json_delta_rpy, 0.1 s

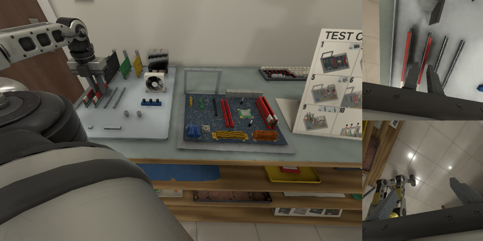R 334 -439 272, 0 0 -100, 0 -100 0, 110. L 214 651 43, 0 -1 -100, 70 -71 1, 18. Base. Head 46 45. Camera 96 59 374, 49 51 -70, 72 -69 0

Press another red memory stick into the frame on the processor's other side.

{"left": {"rotation": {"roll": 0.0, "pitch": 0.0, "yaw": 0.3}}}
